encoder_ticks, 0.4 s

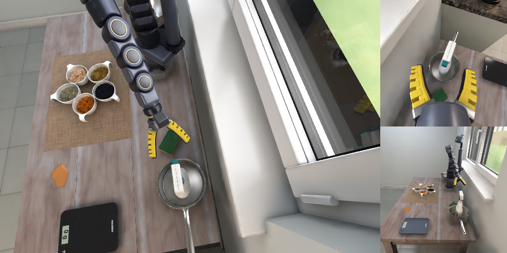R joints -51 6 14 29 37 -1 112, 336 390 314, 38 68 -63, 87 -49 0, 67. Camera 389 504 775, -26 -21 -94, -58 81 -2
1471,2118,2204,2376,2464,2033,3322,67

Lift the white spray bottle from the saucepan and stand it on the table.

1379,2146,2252,2361,2467,1978,3337,66
